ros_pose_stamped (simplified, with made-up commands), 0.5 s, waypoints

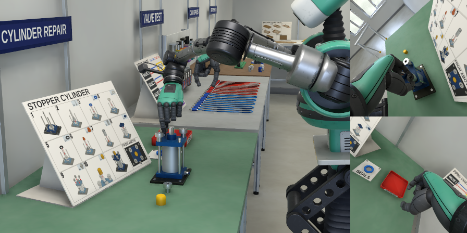R 446 -288 231, 0 0 -100, 100 -1 0, 23, tips 15 20 124, 15 73 125, 6 44 75, -10 40 66, -22 39 60. L 519 68 145, 0 0 -100, 5 -100 0, 9, tips 16 -30 124, 15 -64 125, 7 -45 63, -10 -43 56, -22 -42 51. Base. Camera 178 1563 525, 20 -96 -22, -98 -20 0
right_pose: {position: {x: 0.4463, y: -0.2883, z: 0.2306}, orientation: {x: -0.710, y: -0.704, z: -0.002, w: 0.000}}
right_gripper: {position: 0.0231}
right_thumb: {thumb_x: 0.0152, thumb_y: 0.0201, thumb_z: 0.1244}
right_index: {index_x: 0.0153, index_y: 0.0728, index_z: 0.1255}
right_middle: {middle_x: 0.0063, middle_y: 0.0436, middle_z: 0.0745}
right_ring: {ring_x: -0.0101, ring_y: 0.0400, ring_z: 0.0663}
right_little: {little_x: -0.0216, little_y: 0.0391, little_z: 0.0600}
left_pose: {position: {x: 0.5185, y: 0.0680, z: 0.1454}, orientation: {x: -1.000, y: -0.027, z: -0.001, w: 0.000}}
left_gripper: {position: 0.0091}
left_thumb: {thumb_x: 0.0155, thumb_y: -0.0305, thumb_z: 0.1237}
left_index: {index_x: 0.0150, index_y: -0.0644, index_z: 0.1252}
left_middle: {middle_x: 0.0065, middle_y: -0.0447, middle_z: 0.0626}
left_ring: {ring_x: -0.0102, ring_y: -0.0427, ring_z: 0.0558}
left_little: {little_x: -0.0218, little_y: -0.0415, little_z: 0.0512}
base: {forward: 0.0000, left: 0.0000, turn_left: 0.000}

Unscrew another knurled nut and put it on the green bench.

right_pose: {position: {x: 0.4468, y: -0.2882, z: 0.2304}, orientation: {x: -0.714, y: -0.700, z: -0.001, w: 0.003}}
right_gripper: {position: 0.0226}
right_thumb: {thumb_x: 0.0154, thumb_y: 0.0201, thumb_z: 0.1244}
right_index: {index_x: 0.0153, index_y: 0.0722, index_z: 0.1252}
right_middle: {middle_x: 0.0069, middle_y: 0.0436, middle_z: 0.0741}
right_ring: {ring_x: -0.0102, ring_y: 0.0403, ring_z: 0.0659}
right_little: {little_x: -0.0214, little_y: 0.0391, little_z: 0.0601}
left_pose: {position: {x: 0.5224, y: 0.0703, z: 0.1527}, orientation: {x: -0.905, y: 0.426, z: -0.004, w: 0.000}}
left_gripper: {position: 0.0144}
left_thumb: {thumb_x: 0.0154, thumb_y: -0.0265, thumb_z: 0.1239}
left_index: {index_x: 0.0147, index_y: -0.0676, index_z: 0.1255}
left_middle: {middle_x: 0.0065, middle_y: -0.0448, middle_z: 0.0626}
left_ring: {ring_x: -0.0105, ring_y: -0.0422, ring_z: 0.0562}
left_little: {little_x: -0.0212, little_y: -0.0407, little_z: 0.0514}
base: {forward: 0.0003, left: 0.0000, turn_left: 0.000}
